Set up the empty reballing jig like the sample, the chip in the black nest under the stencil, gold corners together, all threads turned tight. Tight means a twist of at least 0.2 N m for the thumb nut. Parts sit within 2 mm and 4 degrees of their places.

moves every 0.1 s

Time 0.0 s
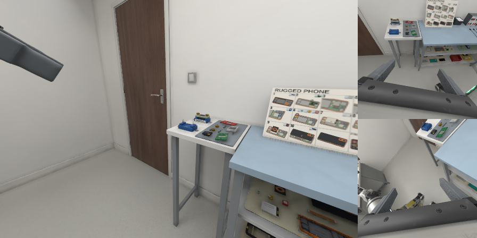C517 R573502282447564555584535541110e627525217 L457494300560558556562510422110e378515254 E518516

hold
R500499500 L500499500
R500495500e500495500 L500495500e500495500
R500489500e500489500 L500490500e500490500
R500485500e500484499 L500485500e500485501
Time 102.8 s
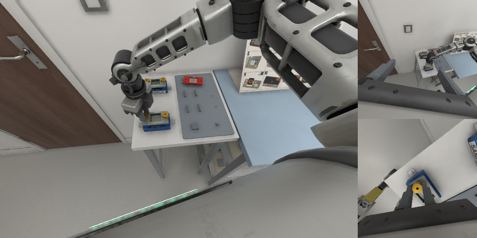C557 R468602324500600500539500592024e534517324 L423480270518558580595510471110e384501187 E483556

R501500501500556500500
R501500501500556500500
R501499501500555500500
R501499501500555500500
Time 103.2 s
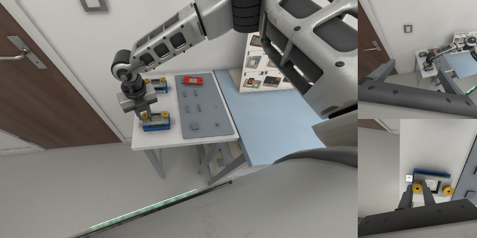C557 R468602324500600500594500533024e532514323 L423480270518558580595510471110e384501187 E483556

R500499501500556500500
R500499501500556500500e496491497
R500499501500556500500
R500499501500556500500
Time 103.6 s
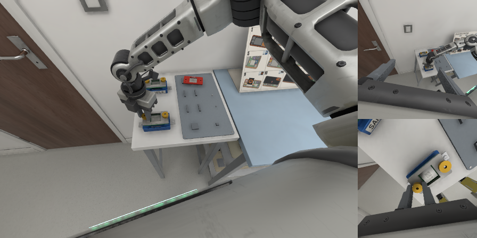C557 R468602324500600500588500452024e531511322 L423480270518558580595510471110e384501187 E483556

R500499501500556500500
R500499501500556500500e494488495
R500499501500552500500
R500499501500533500500
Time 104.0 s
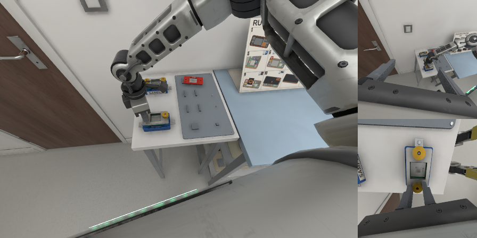C557 R468602324500600500530500405024e528507320 L423480270518558580595510471110e384501187 E483556

hold
hold
hold
R500499501500475500510
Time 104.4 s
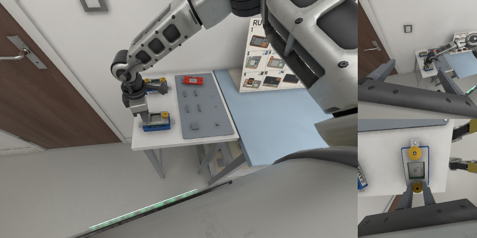C557 R468602324500600500530500404024e528506320 L423480270518558580595510471110e384501187 E483556

R500499501500450500509
R500499500500440500500
R500500499500440500500
R500501499500440500500
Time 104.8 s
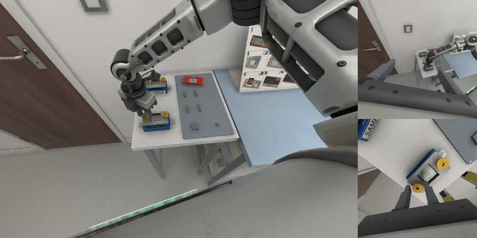C557 R468602324500600500592500462033e530510322 L423480270518558580595510471110e384501187 E483556

R500501500500440500500
R501500500500440500500
R500500500500440500500
R500501500500440500500e502504501
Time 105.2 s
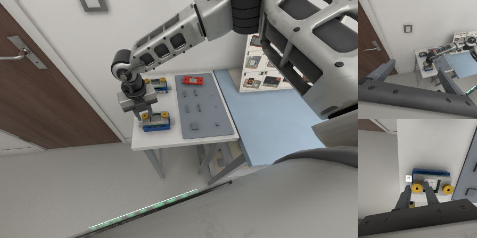C557 R468602324500600500587500549033e533514323 L423480270518558580595510471110e384501187 E483556

R500500500500441500500
R500500500500441500500
R500500500500440500500
R500500500500440501500
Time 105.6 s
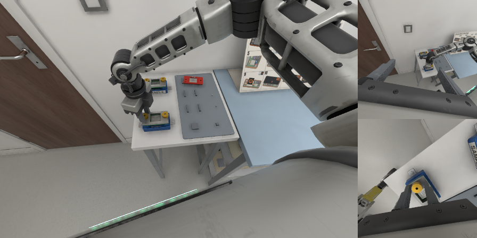C557 R468602324500600500517500599033e534516324 L423479270518558580595510471110e384501187 E483556

R500500500500440500500
R500500500500440500500
R500500500500440500500e502503501
R500500500500440500500
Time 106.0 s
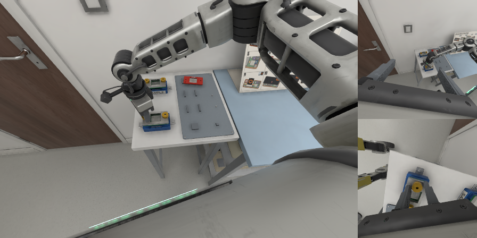C557 R468602324500600500433500575033e535520324 L423480270518558580595510471110e383501187 E483556

R500501500500440500500
R500501500500440500500
R500500500500440500500
R500500500500440500500
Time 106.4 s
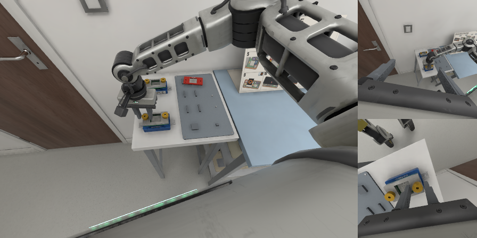C557 R468603324500600500400500495033e536522325 L423480270518558580595510471110e383501187 E483556

R500500500500440500500e501501500
R500500500500441500500
R500500499500441500500
R500500500500440500500
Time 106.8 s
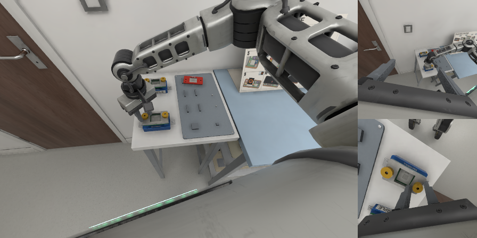C557 R468602324500600500441500419033e536522325 L423479270518558580595510471110e384500187 E483556

R500500500500444500467
R500500501500465500500
R500500500500487500500
hold
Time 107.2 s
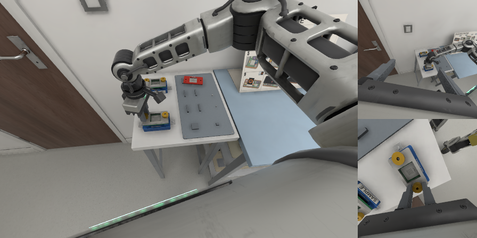C557 R468602324500600500481500402025e536523325 L423480270518558580595510471110e384501187 E483556

R500500501501504500500
R500500501501524500500e497494499
R500500501500544500500
R500500501500554500500
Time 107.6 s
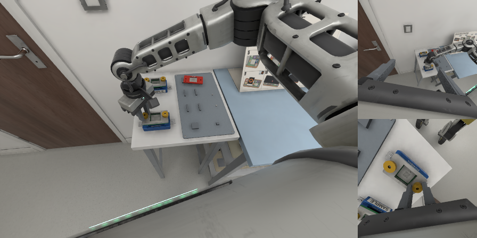C557 R468601324500600500441500419025e536521325 L423479270518558580595510471110e384500187 E483556

R500500501500556500500
R500500501500556500500
R500500501500556500500
R500500501500556500500
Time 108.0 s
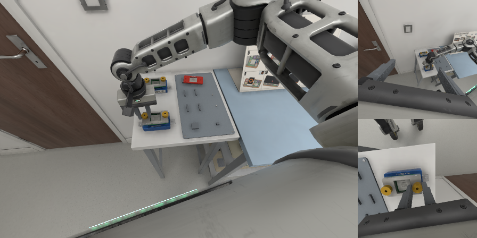C557 R468601324500600500401500489025e536520325 L423479270518558580595510471110e384500187 E483556

R500500501500557500500
R500500501500557500500e497493499
R501500501500556500500
R501500501500556500500
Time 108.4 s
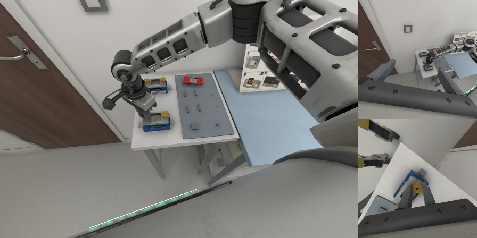C557 R468602324500600500425500566025e535519324 L423480270518558580595510471110e384501187 E483556

R501500501500557500500
R501500501500557500500
R501500501500556500500
R501500501500556500500
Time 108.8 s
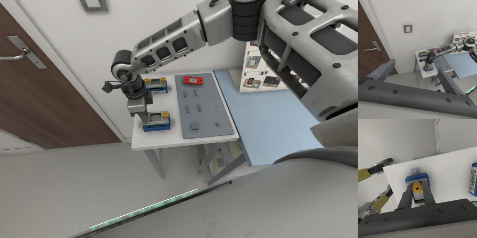C557 R468602324500600500499500600025e534518324 L423480270518558580595510471110e384501187 E483556

R501500501500556500500e496492498
R501500501500556500500
R501500501500557500500
R501500501500557500500
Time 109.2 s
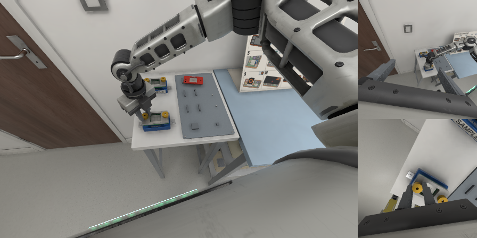C557 R468602324500600500573500568025e533515323 L423479270518558580595510471110e384500187 E483556

R501500501500556500500
R501500501500556500500
R501500501500556500500
R500500501500557500500
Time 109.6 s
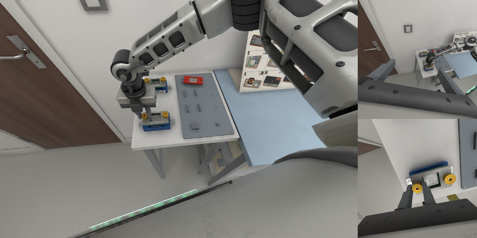C557 R468602324500600500600500492025e532513323 L423479270518558580595510471110e384500187 E483556

R500499501500557500500e496490497
R500499501500556500500
R500499501500556500500
R500499501500556500500
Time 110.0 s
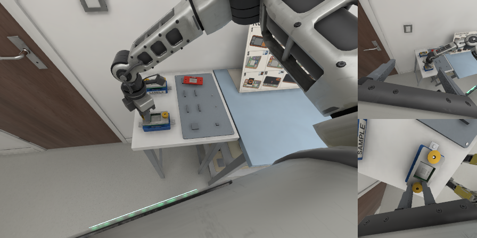C557 R468602324500600500561500421025e530510322 L423480270518558580595510471110e384501187 E483556

R500499501500552500500
R500499501500533500500
R500499501500513500500
hold
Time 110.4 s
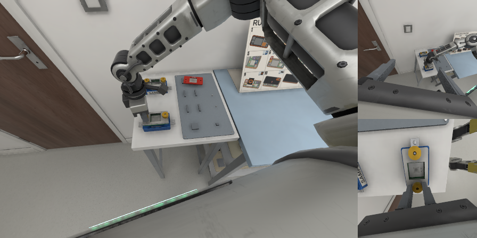C557 R468602324500600500525500403025e528508321 L423480270518558580595510471110e384501187 E483556

hold
R500499501500476500510
R500499501500452500508
R500500500500443500500
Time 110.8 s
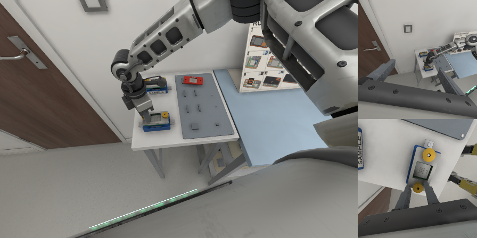C557 R468602324500600500565500424033e530509321 L423480270518558580595510471110e384501187 E483556

R500501499500443500500
R500500499500443500500
R500500500500443500500e504505502
R500500500500443500500
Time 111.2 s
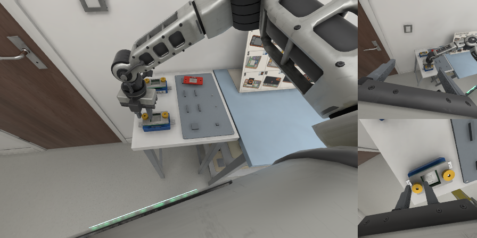C557 R468602324500600500600500499033e532512323 L423480270518558580595510471110e384501187 E483556

R500500500500443500500
R500501500500443500500
R500501500500443500500
R500500500500443500500
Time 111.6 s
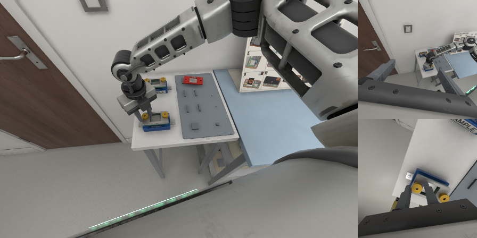C557 R468602324500600500566500575033e533516324 L423480270518558580595510471110e384501187 E483556

R500500500500442500500
R500500500500442500500e502503501
R500500500500443500500
R499500500500443500500
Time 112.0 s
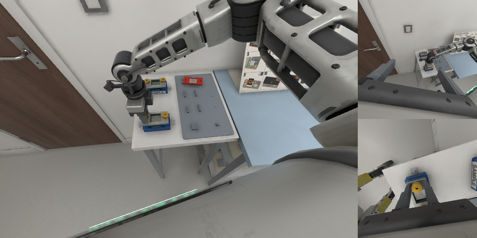C557 R468603324500600500487500599033e534518324 L423480270518558580595510471110e383501187 E483556

R500501500500443500500
R500500500500443500500
R500500499500443500500
R500500500500443500500e501500500
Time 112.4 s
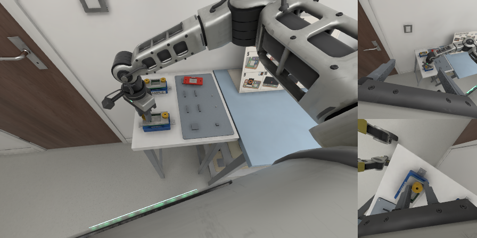C557 R468603324500600500416500555033e535521325 L423480270518558580595510471110e383501187 E483556

R500500500500443500500
R500500500500442500500
R500500500500442500500
R500500500500443500500
